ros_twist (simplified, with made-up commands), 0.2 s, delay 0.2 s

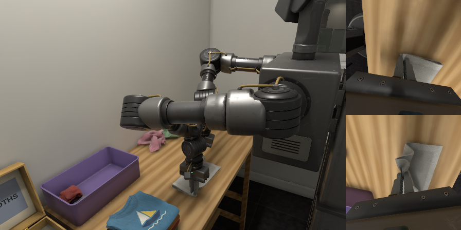R 425 -30 87, 22 0 -97, -94 -25 -22, 6. L 353 131 22, 0 0 -100, 100 -2 0, 5. Base. Camera -9 794 662, 52 -77 -37, -83 -55 -4

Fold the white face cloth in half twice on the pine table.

right_twist: {linear: {x: -0.039, y: -0.030, z: -0.057}, angular: {x: 0.07, y: -0.20, z: -0.22}}
right_gripper: {position: 0.006}
left_twist: {linear: {x: 0.000, y: 0.000, z: 0.000}, angular: {x: 0.00, y: 0.00, z: 0.00}}
left_gripper: {position: 0.005}
cmd_vel: {linear: {x: 0.000, y: 0.000}, angular: {z: 0.00}}
